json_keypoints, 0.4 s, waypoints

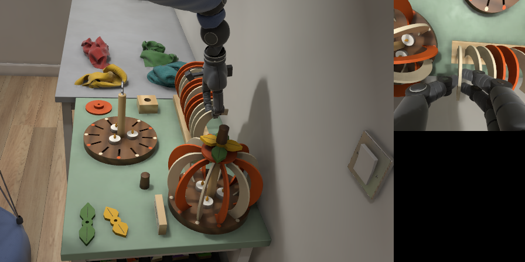R 911 -178 197, 18 10 -98, -2 99 10, 0, tips 0 -11 176, 15 11 177, -15 10 178. Base. Camera 580 -1170 830, 23 79 -57, 97 -19 13
{"arm": {"points": [889.2, -190.5, 314.3, 910.7, -188.2, 195.9, 910.3, -168.3, 197.9], "thumb": [0.0, -11.3, 175.7], "index": [15.2, 11.1, 177.1], "middle": [-15.2, 10.5, 177.6]}, "base": [0.0, 0.0, 0.000]}

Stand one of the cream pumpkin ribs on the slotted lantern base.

{"arm": {"points": [851.4, -189.2, 351.2, 872.5, -185.1, 232.7, 869.8, -165.2, 234.6], "thumb": [0.0, 12.7, 162.2], "index": [15.2, -6.9, 168.1], "middle": [-15.2, -8.5, 167.6]}}
